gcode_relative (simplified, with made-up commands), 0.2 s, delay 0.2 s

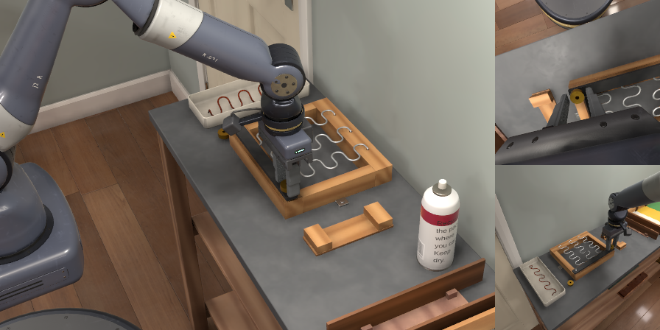R 521 -156 69, 1 0 -100, 3 100 0, 35. Camera 44 -1121 985, 30 72 -63, 90 -44 -7

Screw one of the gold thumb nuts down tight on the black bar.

G91 G1 X-1.1 Y-0.1 Z-0.5 A-0.2 B-0.2 C25.7 S34.7
